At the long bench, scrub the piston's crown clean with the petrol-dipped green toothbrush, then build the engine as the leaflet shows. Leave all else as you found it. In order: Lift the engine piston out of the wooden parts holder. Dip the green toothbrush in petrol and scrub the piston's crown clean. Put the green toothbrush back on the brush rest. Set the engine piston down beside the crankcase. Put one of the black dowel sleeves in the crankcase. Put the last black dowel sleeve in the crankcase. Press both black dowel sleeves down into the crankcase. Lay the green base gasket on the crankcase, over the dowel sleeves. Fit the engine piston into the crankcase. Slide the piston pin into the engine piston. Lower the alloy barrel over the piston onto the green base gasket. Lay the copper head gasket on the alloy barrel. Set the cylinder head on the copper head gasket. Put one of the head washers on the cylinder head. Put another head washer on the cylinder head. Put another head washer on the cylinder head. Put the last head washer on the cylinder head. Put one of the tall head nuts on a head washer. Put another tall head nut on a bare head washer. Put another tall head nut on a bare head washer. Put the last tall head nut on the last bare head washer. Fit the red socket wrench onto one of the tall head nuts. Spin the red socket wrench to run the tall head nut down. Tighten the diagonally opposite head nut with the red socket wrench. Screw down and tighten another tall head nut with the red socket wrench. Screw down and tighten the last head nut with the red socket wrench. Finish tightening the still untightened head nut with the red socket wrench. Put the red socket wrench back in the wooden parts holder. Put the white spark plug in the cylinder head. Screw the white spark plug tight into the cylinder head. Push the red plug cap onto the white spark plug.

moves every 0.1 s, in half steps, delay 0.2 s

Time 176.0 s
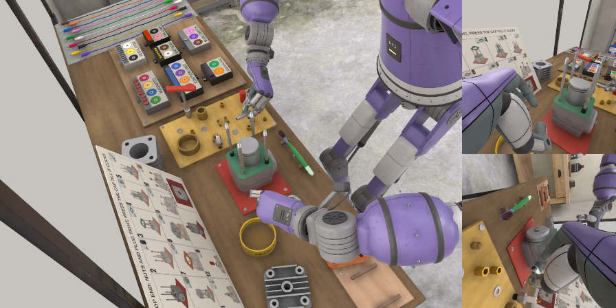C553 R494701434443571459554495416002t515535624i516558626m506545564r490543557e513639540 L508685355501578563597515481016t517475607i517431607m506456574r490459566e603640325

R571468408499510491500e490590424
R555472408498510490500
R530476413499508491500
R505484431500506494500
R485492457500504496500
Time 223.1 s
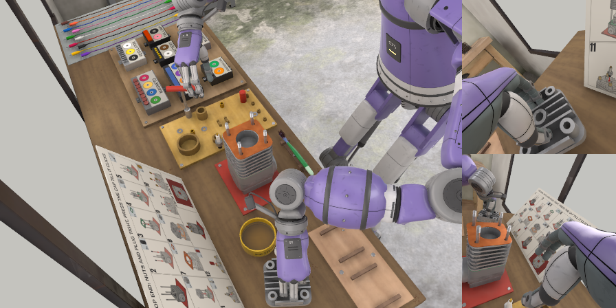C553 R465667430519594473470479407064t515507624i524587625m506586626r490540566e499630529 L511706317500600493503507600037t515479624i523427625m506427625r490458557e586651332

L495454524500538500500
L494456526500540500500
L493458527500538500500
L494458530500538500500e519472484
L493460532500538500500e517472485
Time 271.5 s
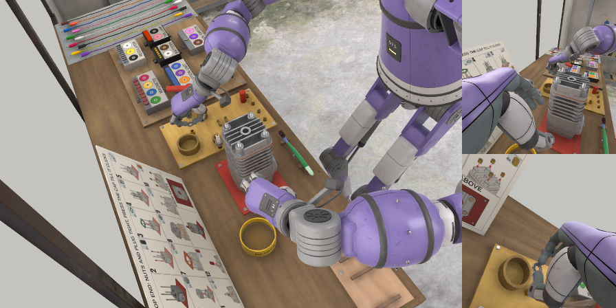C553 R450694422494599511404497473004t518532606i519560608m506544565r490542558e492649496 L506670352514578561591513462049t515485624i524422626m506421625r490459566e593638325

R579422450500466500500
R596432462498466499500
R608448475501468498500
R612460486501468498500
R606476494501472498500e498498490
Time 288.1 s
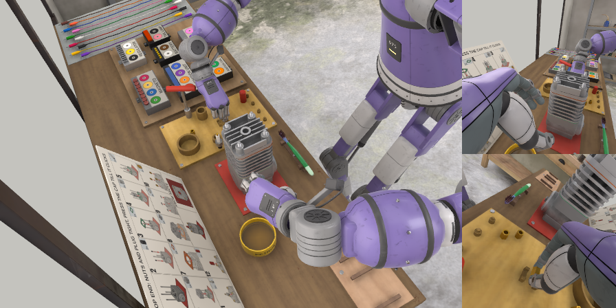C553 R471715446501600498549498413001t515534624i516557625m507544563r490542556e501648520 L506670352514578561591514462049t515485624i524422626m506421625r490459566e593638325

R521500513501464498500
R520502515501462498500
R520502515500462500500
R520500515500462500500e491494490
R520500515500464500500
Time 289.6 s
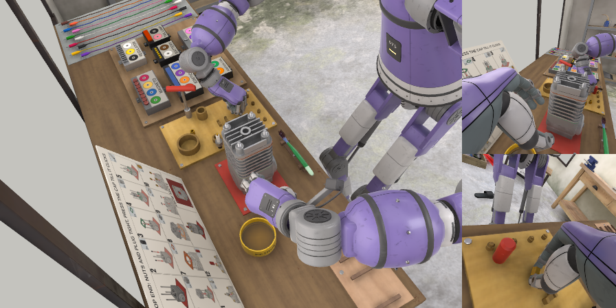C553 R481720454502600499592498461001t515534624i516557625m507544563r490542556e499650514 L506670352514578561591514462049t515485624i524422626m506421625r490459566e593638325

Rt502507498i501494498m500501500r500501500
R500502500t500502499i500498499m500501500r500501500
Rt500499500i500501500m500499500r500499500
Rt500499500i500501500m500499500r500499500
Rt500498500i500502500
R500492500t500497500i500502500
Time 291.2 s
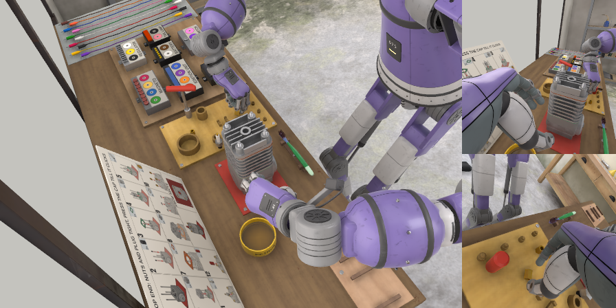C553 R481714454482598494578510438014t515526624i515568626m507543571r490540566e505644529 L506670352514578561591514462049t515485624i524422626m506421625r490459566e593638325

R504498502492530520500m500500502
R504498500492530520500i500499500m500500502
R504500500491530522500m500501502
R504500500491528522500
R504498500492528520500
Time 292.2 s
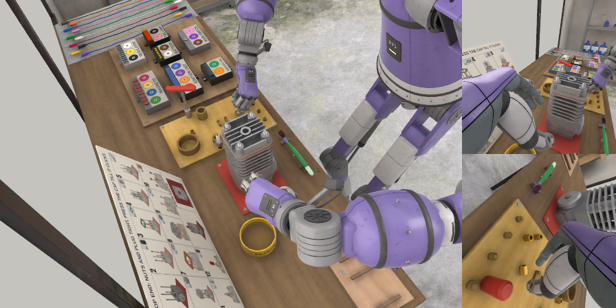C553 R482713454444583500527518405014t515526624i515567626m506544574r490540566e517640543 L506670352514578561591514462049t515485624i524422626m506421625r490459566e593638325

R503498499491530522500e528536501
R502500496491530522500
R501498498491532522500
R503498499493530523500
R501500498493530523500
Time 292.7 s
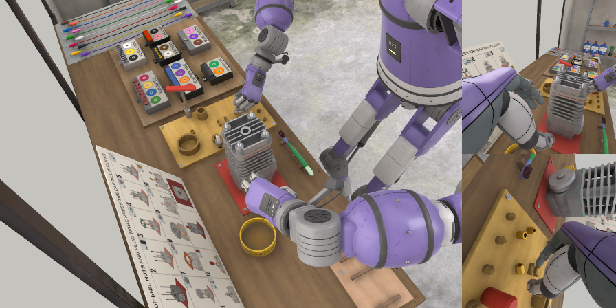C553 R482712454431571511496511401014t515526624i515567626m506544574r490540566e525651543 L506670352514578561591513462049t515485624i524422626m506421625r490459566e593638325

R502500496491530522500
R501500498492528520500
R501500498496522516500
R501502498497514512500
R501502498500508506500
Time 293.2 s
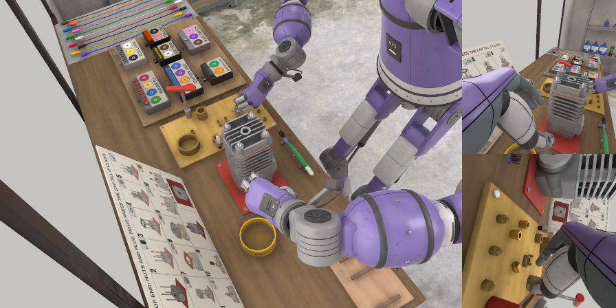C553 R482712454424559525469501405014t515526624i515567626m506544574r490540566e537665537 L506670352514578561591514462049t515485624i524422626m506421625r490459566e593638325

hold
R500500500500500500500
hold
R500502500
R500514500
R501526498
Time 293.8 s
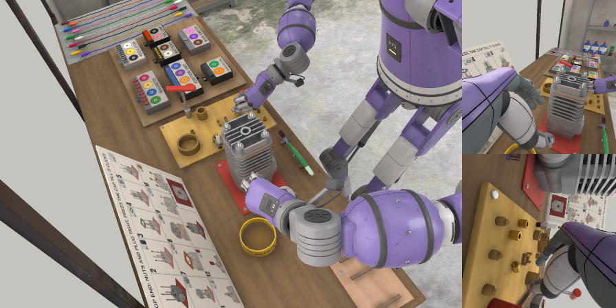C553 R482712454423557528466500406014t515526624i515567626m506544574r490540566e539667536 L506670352514578561591514462049t515485624i524422626m506421625r490459566e593638325

R503532499500498500500
R503532499
R500526500
R500518500
R500510500
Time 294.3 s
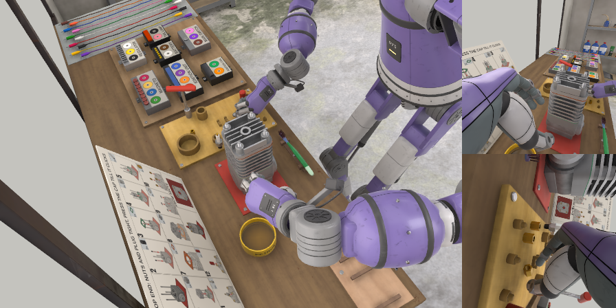C553 R483719454423557527467500406014t515526624i515567626m506544574r490540566e541670534 L506670352514578561591513462049t515485624i524422626m506421625r490459566e593638325

hold
hold
Rt500503500i500496500
Rt500505500i500494500
Ri500494500
Rt501505500i501494500
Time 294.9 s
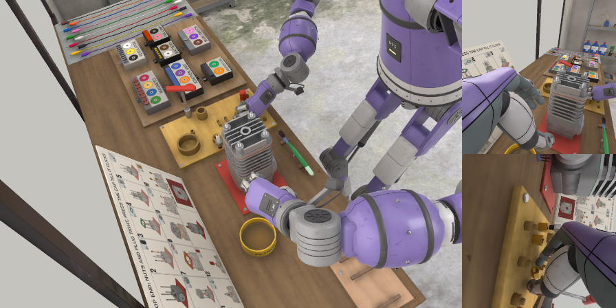C553 R483721454423557527467500406010t515528624i515565626m506544574r490540566e541670534 L506670352514578561591514462049t515485624i524422626m506421625r490459566e593638325

Rt500504500i501494500
Rt500504500i501493500
Rt500501500i500496499
Rt501505498i501493497m500500499
Rt501508497i501492496m500500497r500500497
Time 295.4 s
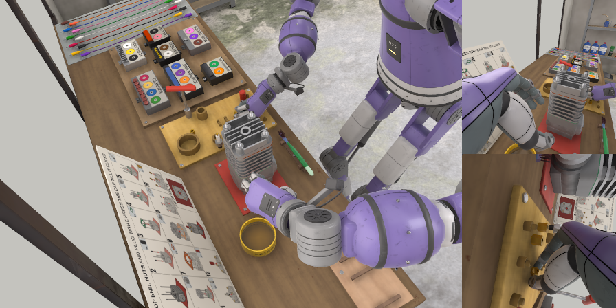C553 R483721454423557527467500406004t515532625i515559627m506544574r490540566e541670534 L506670352514578561591514462049t515485624i524422626m506421625r490459566e593638325

Rt501506498i501495498
Rt501505499i501496499m500500497r500500497
Rm500500497r500501497
Rm500500497
hold
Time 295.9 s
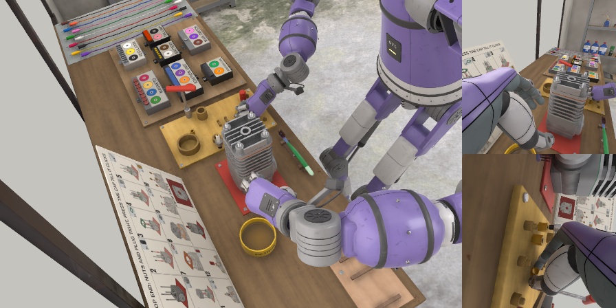C553 R483721454423557527467500406003t515532624i516558625m507544571r490541562e541670534 L506670352514578561591514462049t515485624i524422626m506421625r490459566e593638325

Rt501506498i501495498m500500498r500500499
Rt501507498i501494498m500500498r500500499
Rt501508498i501493498m500500497r500501498
Rt501508498i501492498m500500497r500501498
R500500500t501509498m500500497r500501498
R500492500r500501498
R500484500t502507498i501493498m500501498
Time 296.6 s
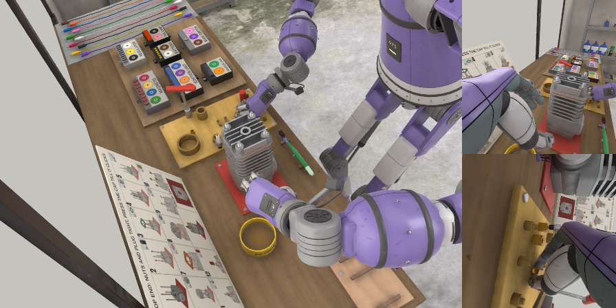C553 R483721454423557527467500406003t515533624i516558626m507544565r490542558e541670534 L506670352514578561591514462049t515485624i524422626m506421625r490459566e593638325

R498478499t501504499i500496499m499500500
R498476499t501503499m500500502r500499502
R499476502m500499503
R500478500r500499503e489488506
R500488500
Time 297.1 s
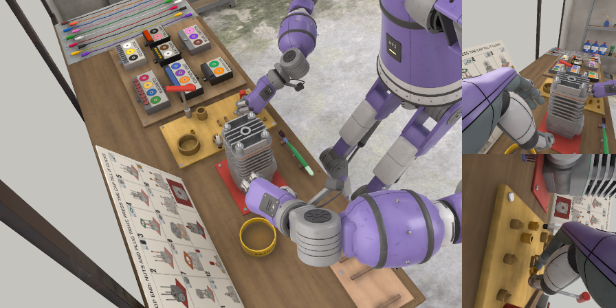C553 R483715454423557527467500406003t516533624i516558626m507544566r490542558e540668535 L506670352514578561591514462049t515485624i524422626m506421625r490459566e593638325

hold
hold
hold
R500500500497500492500t500504499m500500501r500499500
R497500501493500484500
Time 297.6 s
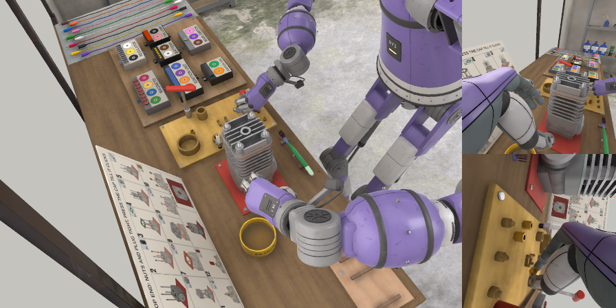C553 R483714454423557527467500406003t516533624i516558626m507544567r490542560e539667535 L506670352514578561591513462049t515485624i524422626m506421625r490459566e593638325

R496498500490500476500
R497498501489498469500
R497498501489498465500
R495498502487500462500
R495498502487500462500
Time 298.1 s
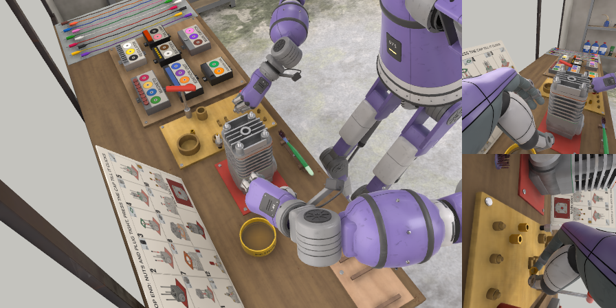C553 R483714454438576521468500405003t516533624i516558626m507544567r490541560e532661539 L506670352514578561591514462049t515485624i524422626m506421625r490459566e593638325

R495500502487500464500
R496502500487500464500
R495502502489498465500
R495500502487498462500
R497502503487500462500
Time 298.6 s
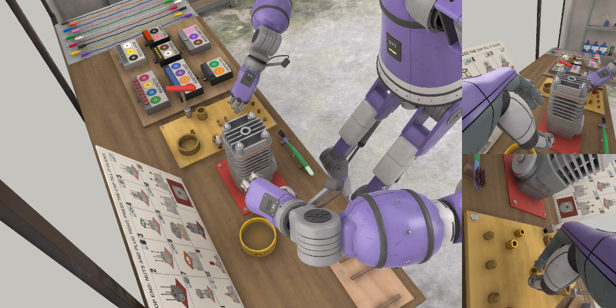C553 R482715454467594511468500405003t516533624i516558626m507544567r490541560e524651541 L506670352514578561591513462049t515485624i524422626m506421625r490459566e593638325

R495502502487500464500
R495502502487500464500
R495502502487500462500
R496502500487500462500
R496502500487500464500
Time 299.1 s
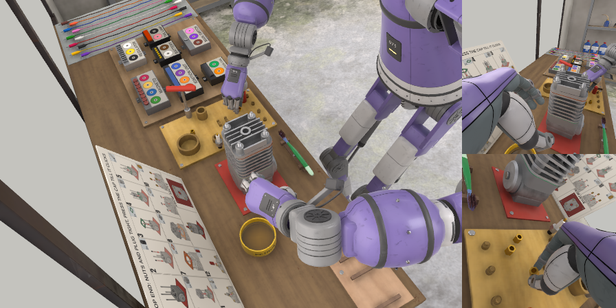C553 R482716454500600499468499405003t516533624i516558626m507544567r490541560e517644541 L506670352514578560591513462049t515485624i524422626m506421625r490459566e593638325

R496504500487500464500
R497506501487498462500
R496504500487498464500
R496504500489500465500t499505499
R496504500489500465500t499504499
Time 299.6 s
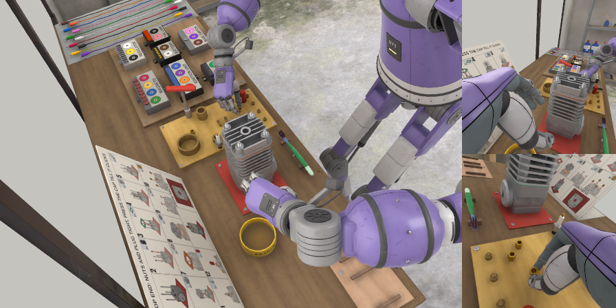C553 R482717454532594488469499405003t516533624i516558626m507544567r490541560e515647537 L506670352514578560591513462049t515485624i524422626m506421625r490459566e593638325

R497504501490500472500t500505499
R497502501494500482500t500506498i501494498r500501499
R499502502498500490500t500505498i501495498m500500499
Rt500504499i501496499
Rm499500500r500500501
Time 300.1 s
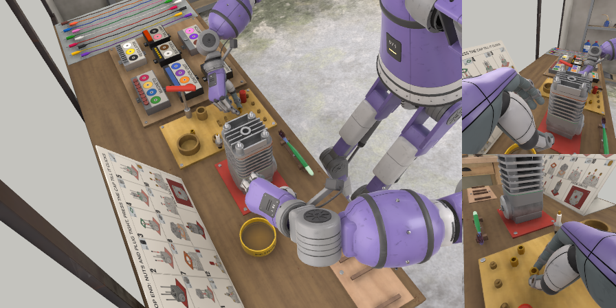C553 R482717454552583481469498405002t515533624i516558626m507544567r490542559e513652532 L506670352514578560591513462049t515485624i524422626m506421625r490459566e593638325

Rm500500501
hold
R500504500
R501508498
R501512498
R500512500
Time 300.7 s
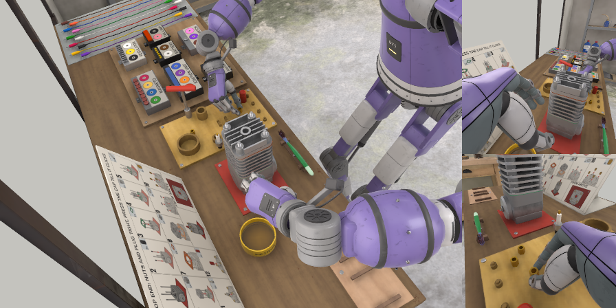C553 R482718454552583481469499405002t515533624i516558626m507544568r490542560e513653531 L506670352514578561591514462049t515485624i524422626m506421625r490459566e593638325

R502510501
R503508499
R501506498
hold
Rt500504499i500495498
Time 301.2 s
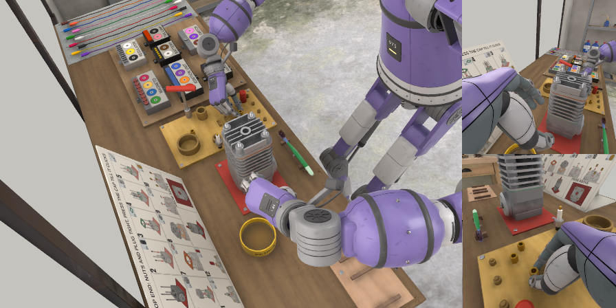C553 R482720454552583481468499405003t515533624i516558626m507544568r490542560e514654531 L506670352514578560591514462049t515485624i524422626m506421625r490459566e593638325

Rt500505499i500494498m500500499r500500499
Rt500504499i500496499
Rt500502500i500499500r500500499
Rt500499500i500501500m500500501r500500501
Ri500502500m500500501r500500501
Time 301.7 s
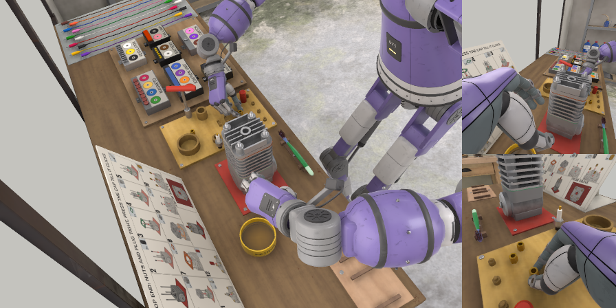C553 R482720454552583481468499405003t516533624i516558626m507544567r490542559e514654530 L506670352514578561591513462049t515485624i524422626m506421625r490459566e593638325

Rt499497500i500502500
Rt499497500i500503500
Rt499494500i499507500m500500501r500500501
Rt499493500m500499503r500499503
Rt499492501m500499504r500499504
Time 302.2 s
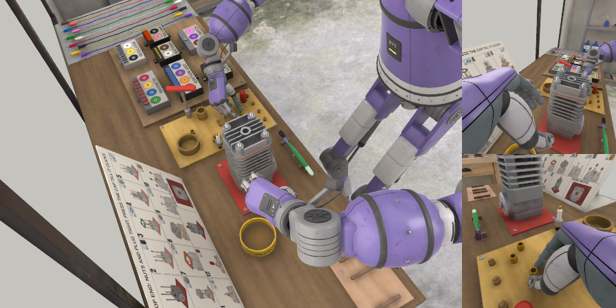C553 R482720453552583481468499405005t516532624i516561626m507544568r490542560e514654530 L506670352514578561591514462049t515485624i524422626m506421625r490459566e593638325

Rt499493501r500499504
Rt498495501m500500502
Rt498495500i500501499m499500502
Rr500500501
Rt498500501
R501500503t499503500i500497500
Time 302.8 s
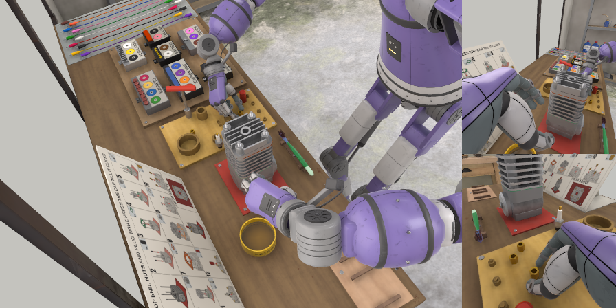C553 R482720453552583481468499405014t516525624i515566625m506543574r490541566e514654530 L506670352514578561591514462049t515485624i524422626m506421625r490459566e593638325

R501488503t500508499i501492499m500500498r500500497
R500472500499500502500t500508498i501492499m500500497
R501464498500498504500t500507498i501493498m500500497r500500497
R500466500501494509500t499497501i499505501m500500502r500500503
R500476500501490520500m500500502
R501486498503486529500m500500502r500500503
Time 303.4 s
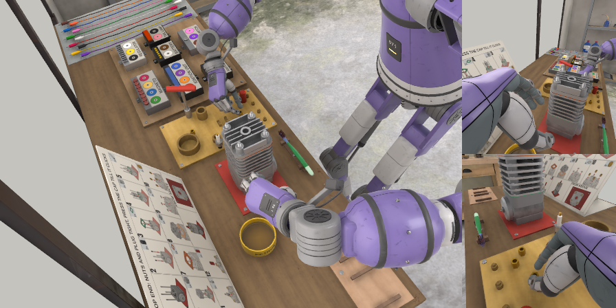C553 R482715454550584482470498405001t516534623i517558623m506543571r490541563e513651533 L506670352514578561591514462049t515485624i524422626m506421625r490459566e593638325

R503492499504484532500m500501502
R503492499504484532500
R503492499504484532500m500500501
R502494501504482532500
R502494501502482531500
